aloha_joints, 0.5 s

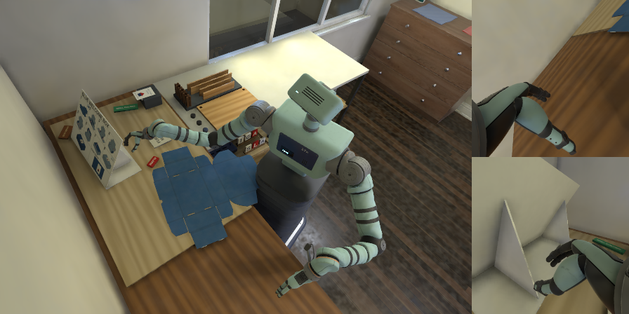R joints 23 31 48 83 22 -73 83, 474 -701 910, 66 -6 -75, -3 -100 5, 40, tips 13 13 105, 18 66 105, 4 65 105. L joints 30 50 -10 111 75 -89 40, 526 273 931, 8 -3 -100, -94 34 -9, 81, tips 13 10 103, 18 -89 104, 3 -89 105. Torso joints 242. Base. Camera 914 203 2050, -52 -32 -79, -62 78 9
[0.523, 0.871, -0.173, 1.945, 1.316, -1.548, 0.691, 1.00, 0.013, 0.010, 0.103, 0.018, -0.089, 0.104, 0.003, -0.089, 0.105, 0.404, 0.549, 0.834, 1.454, 0.388, -1.272, 1.441, 0.49, 0.013, 0.013, 0.105, 0.018, 0.066, 0.105, 0.004, 0.065, 0.105, 0.242, 0.000, 0.000, 0.000]

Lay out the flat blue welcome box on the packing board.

[0.522, 0.872, -0.172, 1.947, 1.317, -1.548, 0.692, 1.00, 0.013, 0.010, 0.103, 0.018, -0.089, 0.104, 0.003, -0.089, 0.105, 0.502, 0.501, 0.843, 1.420, 0.212, -1.277, 1.608, 0.49, 0.013, 0.013, 0.105, 0.018, 0.066, 0.105, 0.004, 0.066, 0.105, 0.242, 0.000, 0.000, 0.000]
